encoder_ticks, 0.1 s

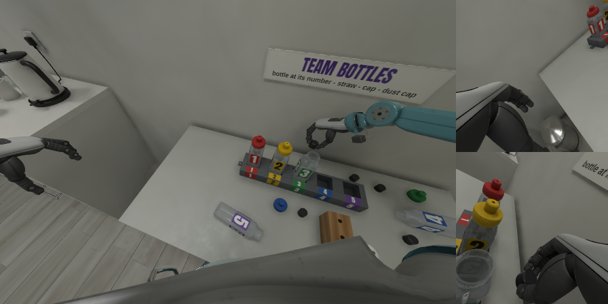R joints 101 81 -118 97 106 -33 -20, 464 -422 169, -3 7 -100, 91 42 0, 23, tips 16 26 124, 21 63 125, 4 65 125. L joints 113 96 -103 125 88 -58 5, 397 373 293, 0 0 -100, -90 43 0, 85, tips 15 3 124, 21 -97 125, 4 -97 125. Torso joints 352. Base. Camera 127 -13 622, 61 -11 -78, -18 -98 0
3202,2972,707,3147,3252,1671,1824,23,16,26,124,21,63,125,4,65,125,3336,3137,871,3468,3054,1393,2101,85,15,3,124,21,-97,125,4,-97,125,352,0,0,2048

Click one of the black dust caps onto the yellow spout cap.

3254,2994,741,3232,3163,1600,1953,8,16,43,119,20,53,122,5,58,123,3336,3137,872,3469,3054,1393,2101,85,15,3,125,21,-97,125,4,-97,125,352,0,0,2048
